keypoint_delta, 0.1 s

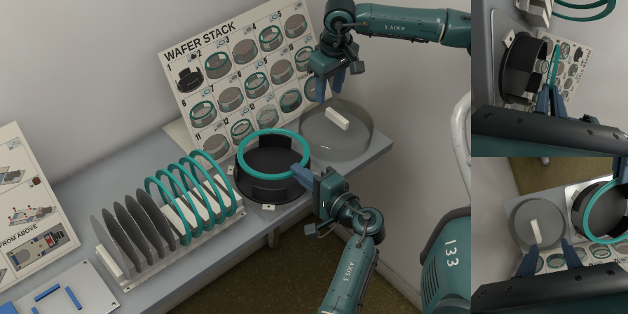R 193 879 986, -1 100 0, -78 -1 -62, 44. L 113 951 812, -61 10 78, -6 -100 8, 6. Base. Camera 1920, -2 74 67, 100 2 0

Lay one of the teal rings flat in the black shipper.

L500503501499506499499494500
